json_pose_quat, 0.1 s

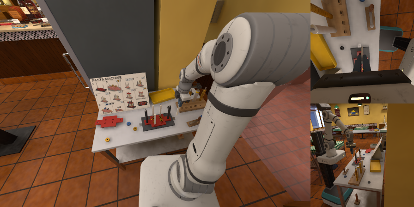R 452 -37 198, 0 0 -100, -98 -17 0, 5. Base. Camera 2 147 721, 66 -3 -75, -4 -100 0
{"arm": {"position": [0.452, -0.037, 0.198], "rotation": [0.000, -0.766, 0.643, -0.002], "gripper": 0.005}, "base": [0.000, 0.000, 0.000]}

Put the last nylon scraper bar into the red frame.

{"arm": {"position": [0.435, 0.018, 0.201], "rotation": [0.002, -0.766, 0.643, 0.001], "gripper": 0.000}}
